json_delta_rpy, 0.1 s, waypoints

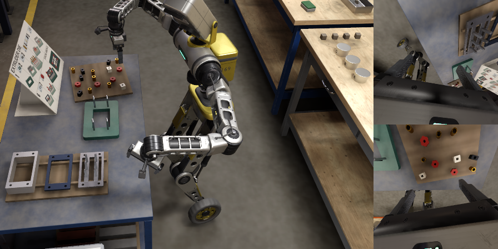R 351 -268 181, 0 0 -100, 0 -100 0, 110. L 415 417 159, 7 -42 -90, 70 -62 35, 110. Base. Camera 646 1340 1320, -28 -65 -71, -94 34 6

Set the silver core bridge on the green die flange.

{"right": {"position": {"x": 0.0, "y": 0.0, "z": 0.3}}, "left": {"position": {"x": 37.3, "y": -40.1, "z": -3.4}, "rotation": {"roll": -0.2, "pitch": 1.4, "yaw": 1.0}}}
